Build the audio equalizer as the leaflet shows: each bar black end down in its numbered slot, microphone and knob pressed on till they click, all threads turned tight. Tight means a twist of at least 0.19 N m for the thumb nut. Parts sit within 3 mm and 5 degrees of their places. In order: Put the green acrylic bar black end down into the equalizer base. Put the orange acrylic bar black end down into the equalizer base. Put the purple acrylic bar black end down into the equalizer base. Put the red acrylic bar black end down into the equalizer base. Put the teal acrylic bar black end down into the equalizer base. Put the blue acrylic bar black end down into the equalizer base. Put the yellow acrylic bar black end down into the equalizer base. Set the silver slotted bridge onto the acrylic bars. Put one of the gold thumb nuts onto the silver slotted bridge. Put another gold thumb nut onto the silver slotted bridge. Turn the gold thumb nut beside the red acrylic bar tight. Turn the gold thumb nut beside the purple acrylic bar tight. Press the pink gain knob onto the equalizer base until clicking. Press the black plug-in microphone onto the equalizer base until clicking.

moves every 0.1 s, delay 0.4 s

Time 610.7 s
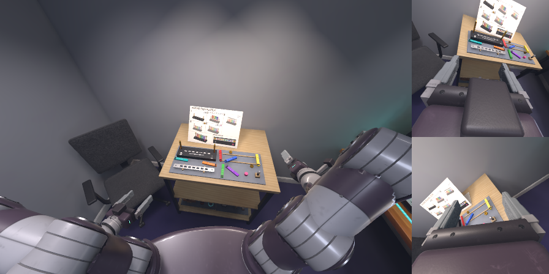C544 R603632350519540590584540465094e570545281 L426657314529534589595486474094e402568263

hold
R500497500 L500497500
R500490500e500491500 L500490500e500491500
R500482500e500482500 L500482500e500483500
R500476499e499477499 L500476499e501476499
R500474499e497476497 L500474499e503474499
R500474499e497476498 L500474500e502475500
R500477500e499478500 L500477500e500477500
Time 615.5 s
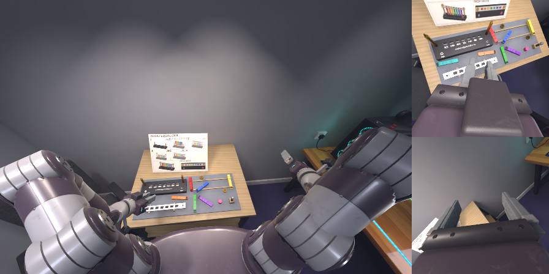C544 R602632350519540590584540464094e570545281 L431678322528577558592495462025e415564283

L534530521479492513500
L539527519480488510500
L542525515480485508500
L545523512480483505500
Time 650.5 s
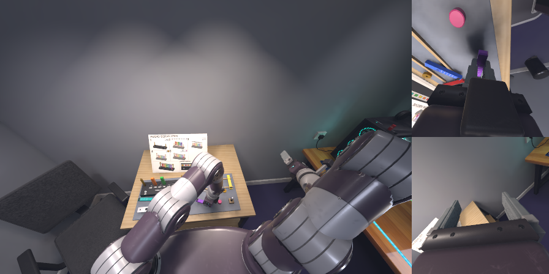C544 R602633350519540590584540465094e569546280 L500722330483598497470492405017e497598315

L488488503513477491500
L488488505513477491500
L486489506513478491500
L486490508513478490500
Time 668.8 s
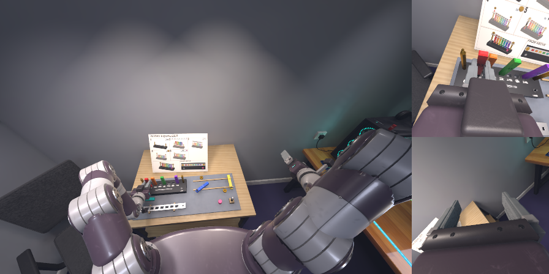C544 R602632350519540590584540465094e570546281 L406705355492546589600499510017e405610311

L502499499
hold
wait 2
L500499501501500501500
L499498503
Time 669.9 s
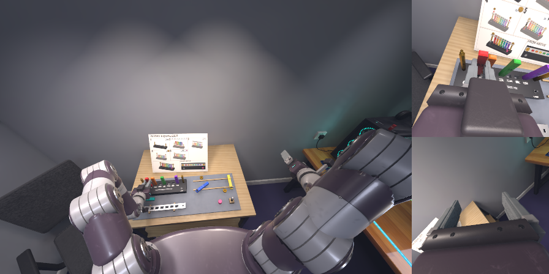C544 R602632350519540590584540465094e570546281 L407705356491545589600500510017e406610311

L499501502
L500503501
L500504501
L500504500
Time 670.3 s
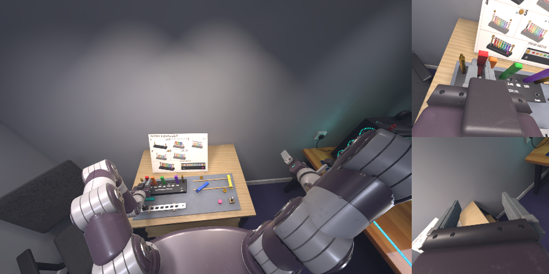C544 R602632350519540590584540465094e570546281 L406705358491544589600500510017e406610312

L500504499
L500505498
L500506498
L501507500
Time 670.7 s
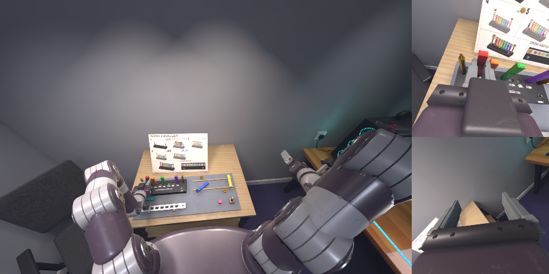C544 R602632350519540590584540465094e570546281 L406706359491544590600501510017e407612312

L501505500
L501504499
L501503499
L501502499
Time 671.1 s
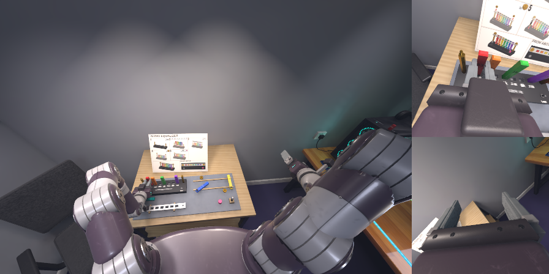C544 R602632350519540590584540465094e570546281 L406709359491544589600501510017e407615312

hold
hold
L501500500500500499510
L501500500500500499505
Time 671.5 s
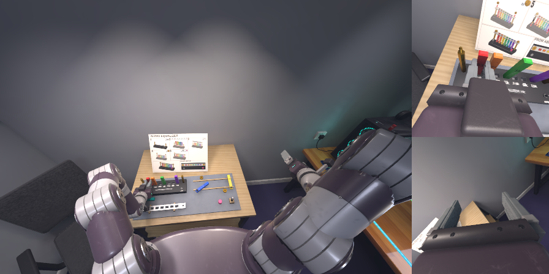C544 R603632350519540590584540465094e570546281 L406711359491544589600501510017e407617312

hold
L500499499
hold
L501497492
L502493483500501500500
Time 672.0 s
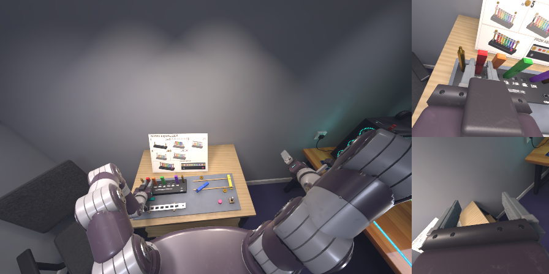C544 R602632350519540590584540465094e570546281 L406711359491544590600500510022e407617313

L509492483497504500500
L519494489493509500500
L530499495489515500500
L537505497485520501500
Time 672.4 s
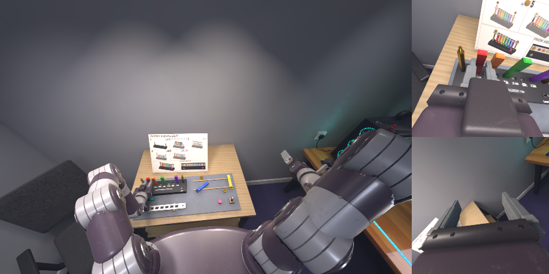C544 R602632350519540590584540465094e570546280 L406711357491544589600500510022e405616311

L538508494483522503500
L535510489483523504500
L531511485483523505500
L526511482483523507500
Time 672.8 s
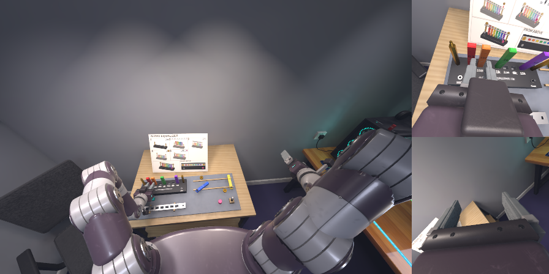C544 R603632350519540590584540465094e570546281 L413709354502552585600501498022e406611312

L520511480483523509500
L515511479483522510500
L509509479484522511500
L503507479485522513500
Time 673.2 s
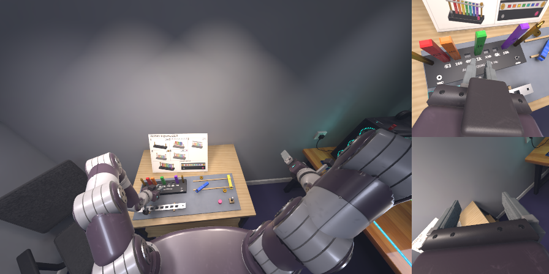C544 R602632350519540590584540465094e570546281 L428713350523571566594502466022e412603315

L497506480486521514500
L493505481486520516500
L488503484487520517500
L483501488489520518500
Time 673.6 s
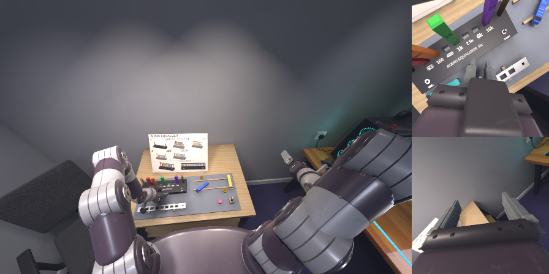C544 R602632350519540590584540465094e570546281 L435718342528588539578502437022e418598319

L479498492490520519500
L476496496490519520500
L474494500491518522500
L473492504493518522500
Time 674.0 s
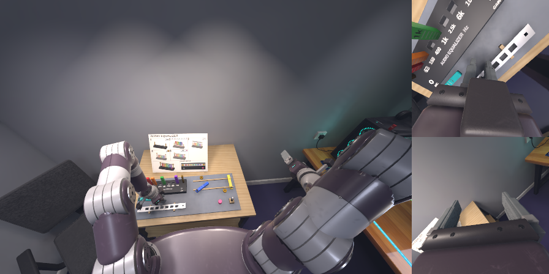C544 R602632350519540590584540464094e570546281 L431720334513599511553503415022e426594321

L472491509494517522500
L473491513495516522500
L477496513497513519500
L483502510499509513500
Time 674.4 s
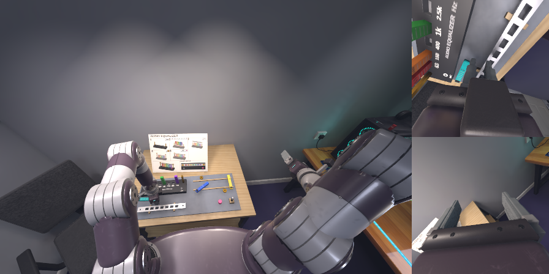C544 R602632350519540590584540464094e570546280 L421719333485599498527502404022e434594319

L489505506500505508500
L494504502
hold
L499500500
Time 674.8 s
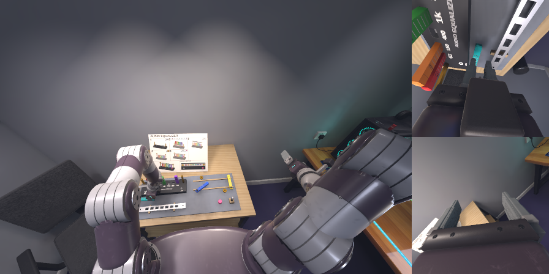C544 R602632350519540590584540465094e570546280 L411717337459591497506499400022e439598319

hold
L499500499
hold
hold
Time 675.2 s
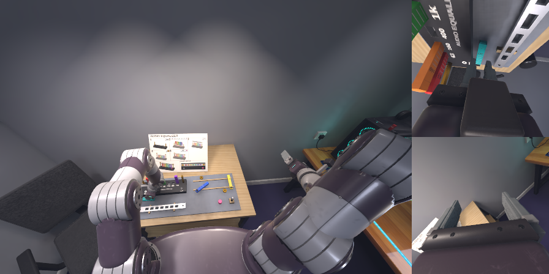C544 R602632350519540590584540465094e570546280 L409718339455589498503500400022e439600319

hold
hold
L500499499500500500478
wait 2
L500500499
L499501499
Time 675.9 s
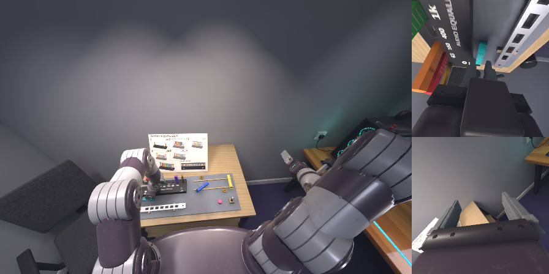C544 R602632350519540590584540465094e570546280 L409719339454589498503500400017e439601319

L496503499500500499500
L493506499
L491509499500500499500
L491511499
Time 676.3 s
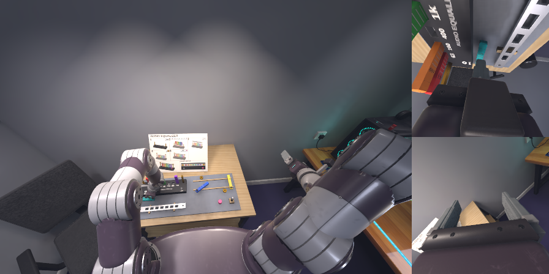C544 R602632350519540590584540465094e570546280 L409719339454589498503500400000e439601319

L492511499
L493509499
L497505499
L499501499
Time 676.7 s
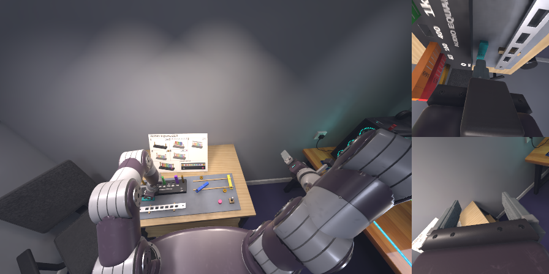C544 R602632350519540590584540465094e570546281 L405723338456590498503499400000e436604320

hold
L500499499
hold
L500501500
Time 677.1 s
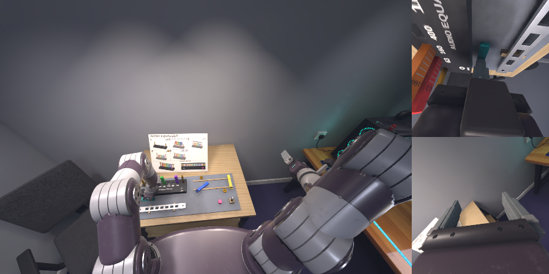C544 R602632350519540590584540465094e570546280 L404725338456590498503499400000e435607320

L500503500
L499504499
L499503499
L500499499
hold
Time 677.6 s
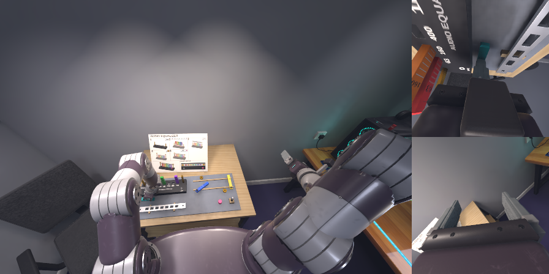C544 R602632350519540590584540465094e570546281 L404726339455590498503500400000e434607320

hold
hold
hold
hold
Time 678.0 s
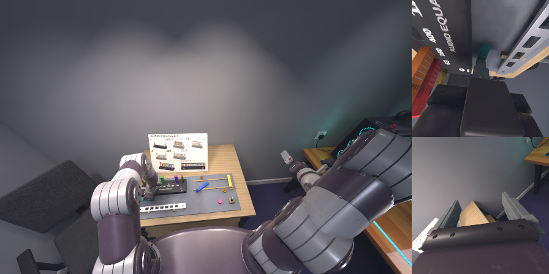C544 R602632350519540590584540465094e570546281 L404726339455590498503500400000e434608320

hold
L499500499
L499501499
L500501497
L500501495
L500501493
L500501492
L500501492
L499501493
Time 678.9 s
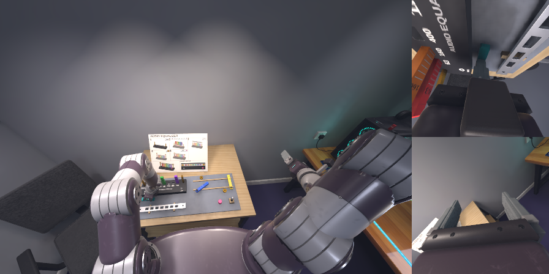C544 R602632350519540590584540465094e570546281 L404727339455589498503500400000e434608320

L499501492
L499501492
L499501492
L499501492
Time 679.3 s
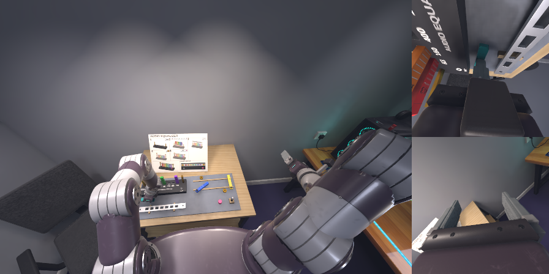C544 R602632350519540590584540465094e570546280 L404726337455589499503500400000e434608319

hold
hold
L500501497
hold
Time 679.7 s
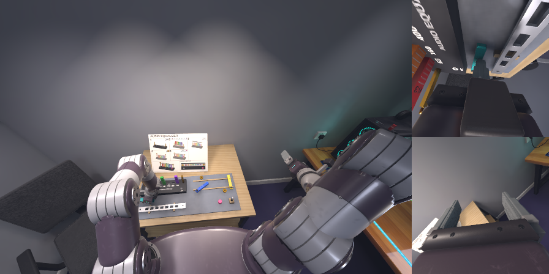C544 R602632350519540590584540465094e570546280 L404726334455590499503500400000e434608317

L500501497500500500531
L500498499
L500496500
L499495503
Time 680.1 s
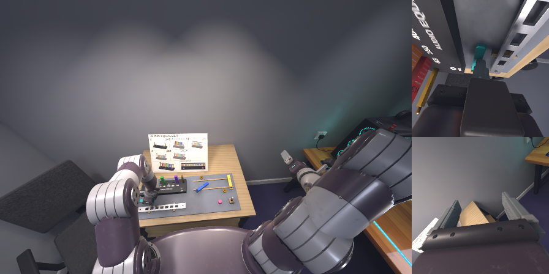C544 R602632350519540590584540465094e570546280 L404727334455589499503500400000e434608317

L499496501
hold
hold
hold
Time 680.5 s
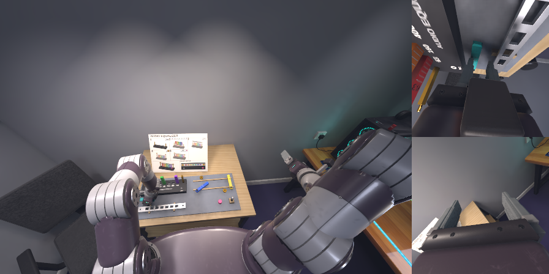C544 R602632350519540590584540465094e570546281 L404726334455589499503500400031e434607317

L504492501500500501500
L511485502500501502500
L520480503500502504500
L527480504500502506500
